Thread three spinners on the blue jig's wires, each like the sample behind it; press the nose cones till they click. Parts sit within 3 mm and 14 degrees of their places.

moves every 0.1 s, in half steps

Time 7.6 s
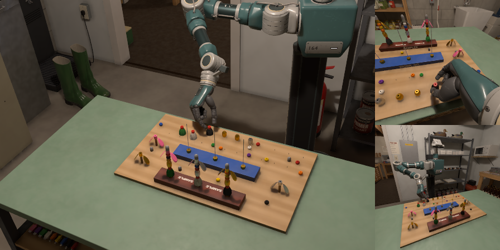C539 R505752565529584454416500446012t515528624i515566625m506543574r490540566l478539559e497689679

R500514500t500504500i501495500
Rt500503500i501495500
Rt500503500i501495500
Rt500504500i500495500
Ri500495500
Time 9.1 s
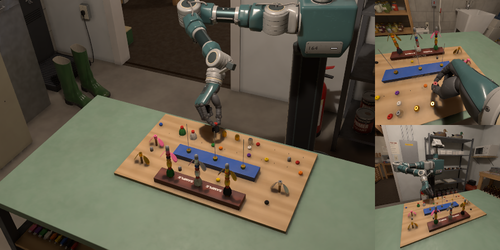C539 R510742553529584454416500446000t515535624i516556625m506544568r490540560l479540555e492690665

R543438420m500500497r500501497l500501498
R543438420
R543438423m500500497l500501498
R543438423
R542440425m500501498r500501499l500501499
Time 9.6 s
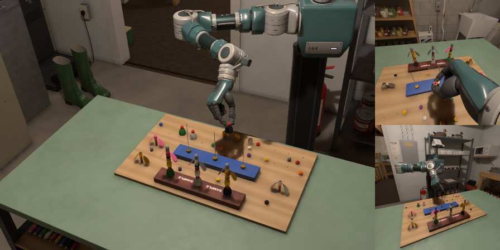C539 R522725531529584454416500446000t515535624i516556625m507544564r490541557l478541552e489690640

R539444425
R537458433
R531472442t502513496r499501499e515460441
R523490458
R513496473497500501500
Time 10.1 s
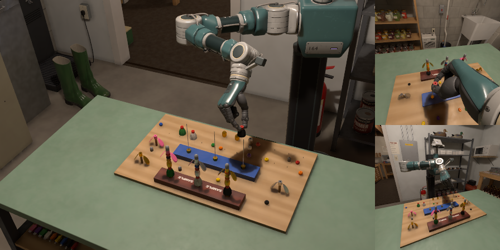C539 R530716514529584454416500446001t516535624i516556625m507545563r490542556l478542551e492684621

R509506489
hold
hold
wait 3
R502500504
hold
